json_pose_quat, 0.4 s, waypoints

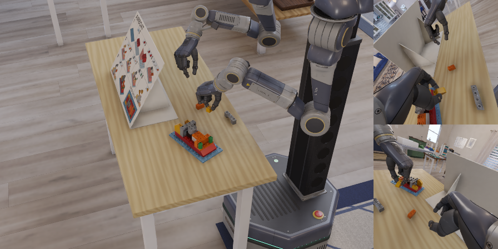R 337 -272 112, 0 38 -93, 89 42 17, 13, tips 15 27 124, 16 67 126, 7 44 74, -10 40 66, -22 39 60. L 342 -65 98, 0 1 -100, -50 86 1, 2, tips 16 -34 124, 16 -59 125, 7 -44 64, -10 -41 57, -22 -41 52. Base. Camera 861 1092 1111, -26 -71 -66, -93 36 -2
{"right": {"position": [0.337, -0.272, 0.112], "rotation": [0.100, -0.515, -0.835, -0.166], "gripper": 0.013, "thumb": [0.015, 0.027, 0.124], "index": [0.016, 0.067, 0.126], "middle": [0.007, 0.044, 0.074], "ring": [-0.010, 0.040, 0.066], "little": [-0.022, 0.039, 0.060]}, "left": {"position": [0.342, -0.065, 0.098], "rotation": [0.001, 0.260, -0.966, -0.004], "gripper": 0.002, "thumb": [0.016, -0.034, 0.124], "index": [0.016, -0.059, 0.125], "middle": [0.007, -0.044, 0.064], "ring": [-0.010, -0.041, 0.057], "little": [-0.022, -0.041, 0.052]}, "base": [0.000, 0.000, 0.000]}

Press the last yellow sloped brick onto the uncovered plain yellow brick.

{"right": {"position": [0.337, -0.271, 0.113], "rotation": [0.100, -0.514, -0.836, -0.163], "gripper": 0.012, "index": [0.015, 0.066, 0.126], "ring": [-0.010, 0.041, 0.066], "little": [-0.021, 0.039, 0.060]}, "left": {"position": [0.366, -0.065, 0.103], "rotation": [0.001, 0.474, -0.880, -0.003], "gripper": 0.000, "thumb": [0.017, -0.050, 0.118], "index": [0.018, -0.043, 0.119], "middle": [0.007, -0.045, 0.063], "ring": [-0.011, -0.043, 0.056], "little": [-0.021, -0.041, 0.052]}, "base": [0.001, 0.000, 0.000]}
